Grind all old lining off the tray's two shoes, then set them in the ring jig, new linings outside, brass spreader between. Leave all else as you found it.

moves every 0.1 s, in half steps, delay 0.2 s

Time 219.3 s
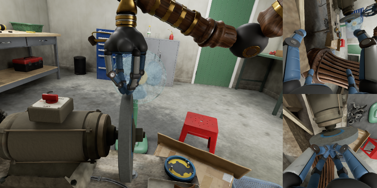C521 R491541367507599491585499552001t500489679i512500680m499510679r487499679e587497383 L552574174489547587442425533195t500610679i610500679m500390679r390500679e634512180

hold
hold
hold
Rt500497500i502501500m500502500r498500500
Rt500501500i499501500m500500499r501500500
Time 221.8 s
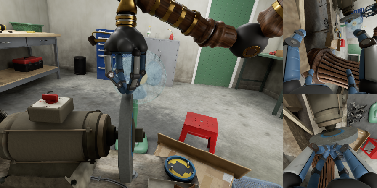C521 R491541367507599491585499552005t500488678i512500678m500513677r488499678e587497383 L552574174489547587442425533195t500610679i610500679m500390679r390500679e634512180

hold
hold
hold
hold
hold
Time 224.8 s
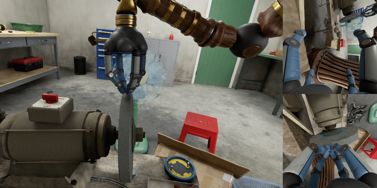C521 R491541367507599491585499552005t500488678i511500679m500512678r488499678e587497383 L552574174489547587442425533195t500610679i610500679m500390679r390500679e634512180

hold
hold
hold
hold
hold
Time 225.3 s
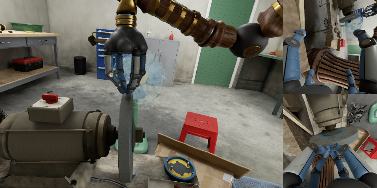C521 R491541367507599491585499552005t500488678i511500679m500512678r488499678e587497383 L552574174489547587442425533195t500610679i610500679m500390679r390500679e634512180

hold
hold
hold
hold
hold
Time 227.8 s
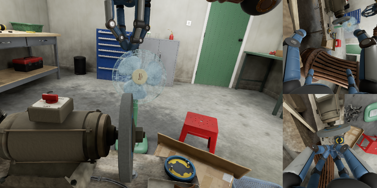C521 R491506367507599491585499552005t500488678i511500679m500512678r488499678e587463384 L553539174489547587442425533195t500610679i610500679m500390679r390500679e634477180

hold
hold
hold
hold
L503498500
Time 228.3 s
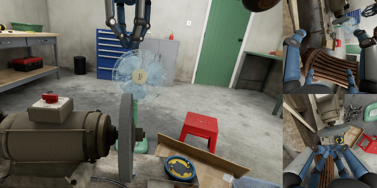C521 R491506367507599491585499552005t500488678i511500679m500512678r488499678e587462383 L552539173489547587442425533195t500610679i610500679m500390679r390500679e634477180

Rt500499500i500501500m501500500r498498501
Rt500485505i515500506m501518507r482498506
Rt500451511i574501510m501544511r434499511
Rt500425507i617500490m501576506r394500496
Rt500426499i613500474m500574499r392501478
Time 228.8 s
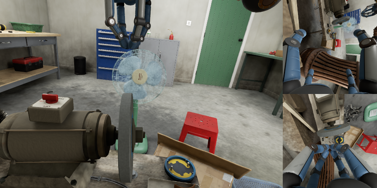C521 R491506367507599491585499552037t500471684i530500686m501528684r469497685e587462383 L552539174489547587442425533195t500610679i610500679m500390679r390500679e634477180

Rt500448491i567500473m500560490r428501473
Ri527500483m499533491r462501477
Rt500487495i509500493r484501488
Ri507500494r492501493
Rt500497499r495501496
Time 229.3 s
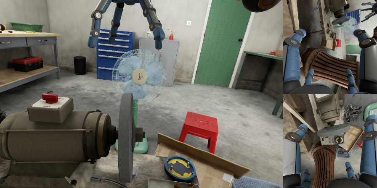C521 R491506367507599491585499552195t500392680i639501663m501609680r358499662e587462383 L552539174489547587442425533195t500610679i610500679m500390679r390500679e634477180

Ri505500496
Rt500501500i504499496m499500500
R501496502501492502500r499501499
R499496508505464506500
R495494516508438511500t500501500i501500499
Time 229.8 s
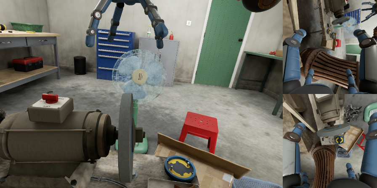C521 R491506368507599491584499554195t500390679i645500658m500610679r354500658e587462384 L552539174489547587442425533195t500610679i610500679m500390679r390500679e634477180

R495494519510426510500
R495494519512424509500
R495494519513424507500
R495494519514424505500
R496494521514424502500
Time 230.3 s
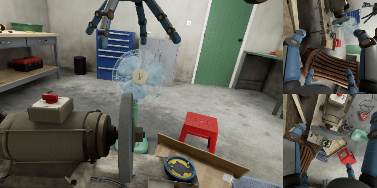C521 R489505373501600504532496595195t500391679i646500657m500610679r354500658e589453394 L552539174489547587442425533195t500610679i610500679m500390679r390500679e634477180

R496494521516424501500
R495494519518424497500
R495494519519426495500
R495494519518426494500e495478514
R496494518517434492500e502510493
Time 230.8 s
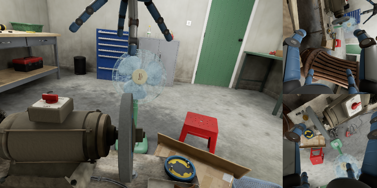C521 R486505379494598518461481590195t500391679i646500657m500610679r354500658e588440405 L552539174489547587442425533195t500610679i610500679m500390679r390500679e634477180

R499496508511462494500e502516489
R500498503504488499500
hold
hold
hold
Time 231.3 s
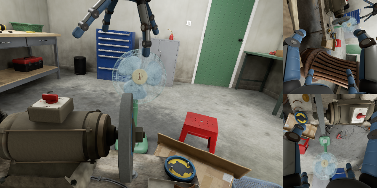C521 R485504382491597524434476571195t500391679i646500657m500610679r354500658e589441404 L552539174489547587442425533195t500610679i610500679m500390679r390500679e634476180

R504496499
hold
hold
hold
hold
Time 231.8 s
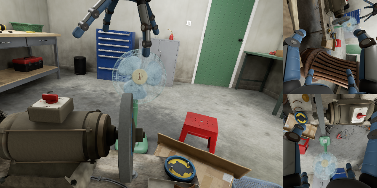C521 R485504382491597524434476572195t500391679i646500657m500610679r354500658e589441404 L552539174489547587442425533195t500610679i610500679m500390679r390500679e634476180

hold
hold
hold
hold
hold
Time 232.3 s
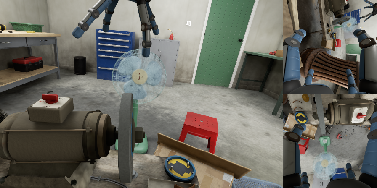C521 R485504382491597524434476572195t500391679i646500657m500610679r354500658e589441404 L552539174489547587442425533195t500610679i610500679m500390679r390500679e634476180

hold
hold
hold
hold
hold
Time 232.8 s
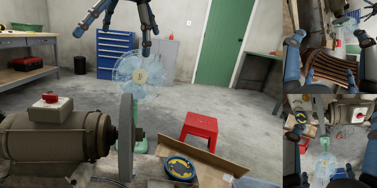C521 R485504382491597524434476572195t500391679i646500657m500610679r354500658e589441404 L552539174489547587442425533195t500610679i610500679m500390679r390500679e634476180

hold
hold
hold
hold
hold
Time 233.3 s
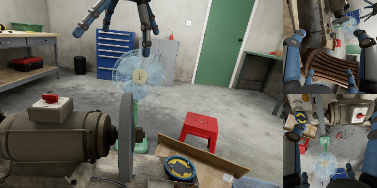C521 R485504382491597524434476572195t500391679i646500657m500610679r354500658e589441404 L552539174489547587442425533195t500610679i610500679m500390679r390500679e634476180

hold
hold
hold
hold
hold
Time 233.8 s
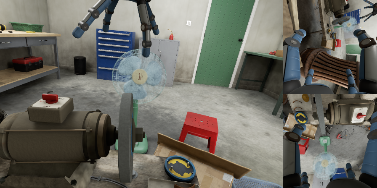C521 R485504382491597524434476572195t500391679i646500657m500610679r354500658e589441404 L552539174489547587442425533195t500610679i610500679m500390679r390500679e634476180

hold
hold
hold
hold
hold
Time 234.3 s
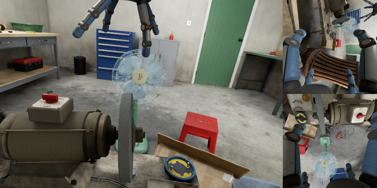C521 R485504382491597524434476572195t500391679i646500657m500610679r354500658e589441404 L552539174489547587442425533195t500610679i610500679m500390679r390500679e634476180

hold
hold
hold
hold
hold
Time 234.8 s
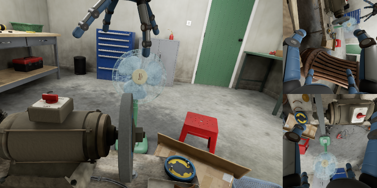C521 R485504382491597524434476572195t500391679i646500657m500610679r354500658e589441404 L552539174489547587442425533195t500610679i610500679m500390679r390500679e634476180

hold
hold
hold
hold
hold
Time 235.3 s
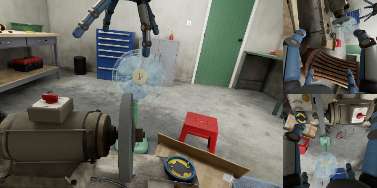C521 R485504382491597524434476572195t500391679i646500657m500610679r354500658e589441404 L552539174489547587442425533195t500610679i610500679m500390679r390500679e634476180

hold
hold
hold
hold
hold
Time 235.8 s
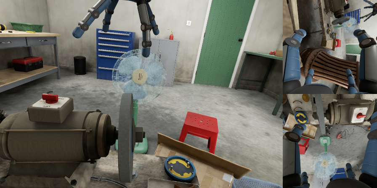C521 R485504382491597524434476572195t500391679i646500657m500610679r354500658e589441404 L552539174489547587442425533195t500610679i610500679m500390679r390500679e634476180

hold
hold
hold
hold
hold
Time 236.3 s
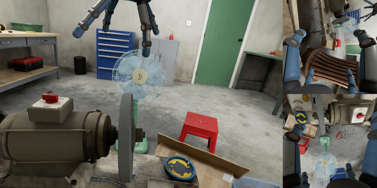C521 R485504382491597524434476572195t500391679i646500657m500610679r354500658e589441404 L552539174489547587442425533195t500610679i610500679m500390679r390500679e634476180

hold
hold
hold
hold
hold
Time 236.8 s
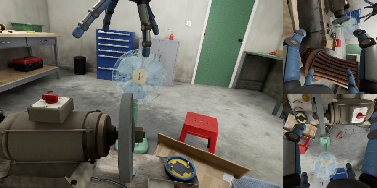C521 R485504382491597524434476572195t500391679i646500657m500610679r354500658e589441404 L552539174489547587442425533195t500610679i610500679m500390679r390500679e634476180

hold
hold
hold
hold
hold
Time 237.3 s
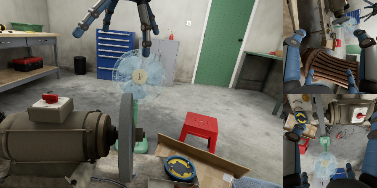C521 R485504382491597524434476572195t500391679i646500657m500610679r354500658e589441404 L552539174489547587442425533195t500610679i610500679m500390679r390500679e634476180

hold
hold
hold
hold
hold
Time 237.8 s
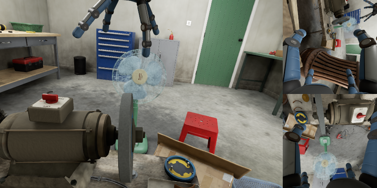C521 R485504382491597524434476572195t500391679i646500657m500610679r354500658e589441404 L552539174489547587442425533195t500610679i610500679m500390679r390500679e634476180

hold
hold
hold
hold
hold
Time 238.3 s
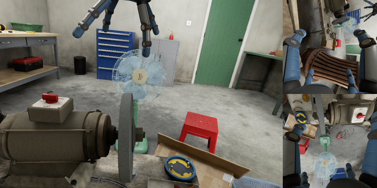C521 R485504382491597524434476572195t500391679i646500657m500610679r354500658e589441404 L552539174489547587442425533195t500610679i610500679m500390679r390500679e634476180

hold
hold
hold
hold
hold
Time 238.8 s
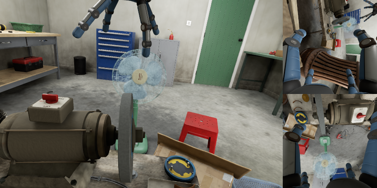C521 R485504382491597524434476572195t500391679i646500657m500610679r354500658e589441404 L552539174489547587442425533195t500610679i610500679m500390679r390500679e634476180

hold
hold
hold
hold
hold
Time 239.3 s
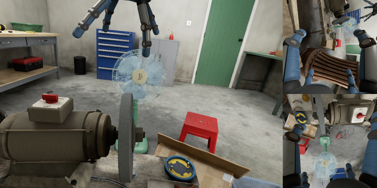C521 R485504382491597524434476572195t500391679i646500657m500610679r354500658e589441404 L552539174489547587442425533195t500610679i610500679m500390679r390500679e634476180

hold
hold
hold
hold
hold
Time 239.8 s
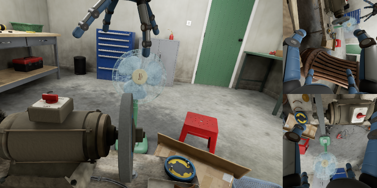C521 R485504382491597524434476572195t500391679i646500657m500610679r354500658e589441404 L552539174489547587442425533195t500610679i610500679m500390679r390500679e634476180

hold
hold
hold
hold
hold
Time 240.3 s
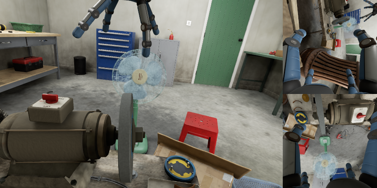C521 R485504382491597524434476572195t500391679i646500657m500610679r354500658e589441404 L552539174489547587442425533195t500610679i610500679m500390679r390500679e634476180

hold
hold
hold
hold
hold
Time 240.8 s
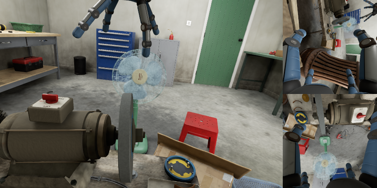C521 R485504382491597524434476572195t500391679i646500657m500610679r354500658e589441404 L552539174489547587442425533195t500610679i610500679m500390679r390500679e634476180

hold
hold
hold
hold
hold
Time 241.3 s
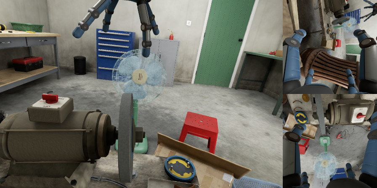C521 R485504382491597524434476572195t500391679i646500657m500610679r354500658e589441404 L552539174489547587442425533195t500610679i610500679m500390679r390500679e634476180

hold
hold
hold
hold
hold
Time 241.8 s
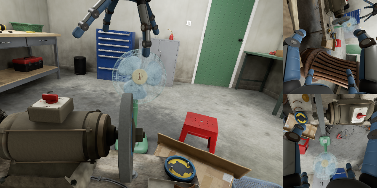C521 R485504382491597524434476572195t500391679i646500657m500610679r354500658e589441404 L552539174489547587442425533195t500610679i610500679m500390679r390500679e634476180

hold
hold
hold
hold
hold
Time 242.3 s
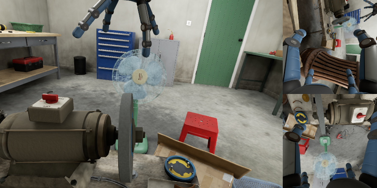C521 R485504382491597524434476572195t500391679i646500657m500610679r354500658e589441404 L552539174489547587442425533195t500610679i610500679m500390679r390500679e634476180

hold
hold
hold
hold
hold
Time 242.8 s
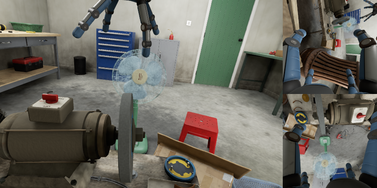C521 R485504382491597524434476572195t500391679i646500657m500610679r354500658e589441404 L552539174489547587442425533195t500610679i610500679m500390679r390500679e634476180

hold
hold
hold
hold
R502498499e498512491
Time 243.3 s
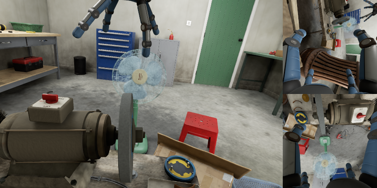C521 R485504382491597524434476572195t500391679i646500657m500610679r354500658e589441404 L552539174489547587442425533195t500610679i610500679m500390679r390500679e634476180

Re502534476
Re505548464
Re504552456
Re503550455
Re500546454
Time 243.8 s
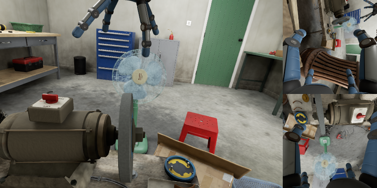C521 R485504382491597524434476572195t500391679i646500657m500610679r354500658e590450397 L552539174489547587442425533195t500610679i610500679m500390679r390500679e634477180

Re499544456
Re498542454
Re496540452
Re495536451
Re494534452
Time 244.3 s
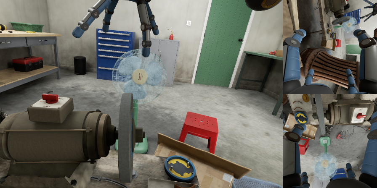C521 R485504382491597523434476572195t500391679i646500657m500610679r354500658e591462385 L552539174489547587442425533195t500610679i610500679m500390679r390500679e634477180

Re492532453
Re494524462
hold
hold
hold
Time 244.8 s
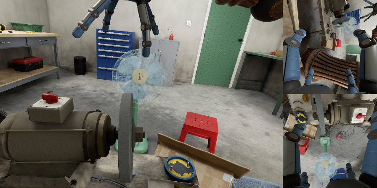C521 R485504382491597524434476572195t500391679i646500657m500610679r354500658e590469375 L552539173489547587442425533195t500610679i610500679m500390679r390500679e634476180

hold
hold
hold
hold
hold
